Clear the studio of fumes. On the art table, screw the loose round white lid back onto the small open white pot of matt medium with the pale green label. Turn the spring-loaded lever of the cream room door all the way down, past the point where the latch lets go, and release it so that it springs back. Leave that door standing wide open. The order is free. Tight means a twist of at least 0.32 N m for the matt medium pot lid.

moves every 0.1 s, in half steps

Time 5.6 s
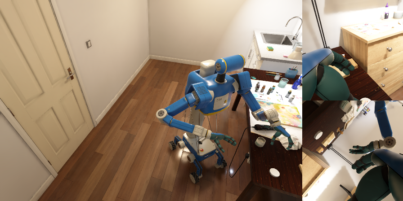C540 R629752423549510413587495548092t515493624i521601625m504601625e522755504 L720757428475580446413505548079t515500625i521407625m504406625e737775525

R535502503548510439500 L504524484513500494500
R537504504549508440500 L506526485513500494500
R537504504549506442500 L506526485513500494500
R539508505551506443500 L506524485513498494500
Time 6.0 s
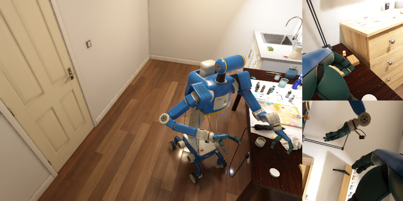C540 R637754423550520416576444532092t515493624i521601625m504601625e529768505 L721763425478586454413504549079t515500625i521407625m504406625e736773522

R541510505552506443500 L506524485514498492500
R543512506554506444500 L504526484514500492500
R546514508554504446500 L504526484513500494500
R551518512555502447500 L507526483513498494500
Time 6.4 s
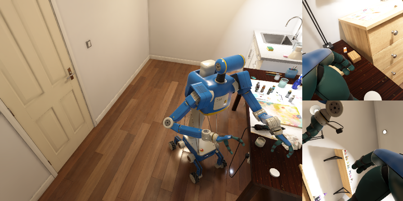C540 R646758424557531424548412501092t515493624i521601625m504601625e537778505 L722769421483591463413503549079t515500625i521407625m504406625e735771519

R554520515557502449500e554548500 L506524485513498494500
R558524521558500450500e556544500 L506524485513500494500
R564526528560500451500 L504526484513500494500
R569530532561498453500 L504526484513500494500
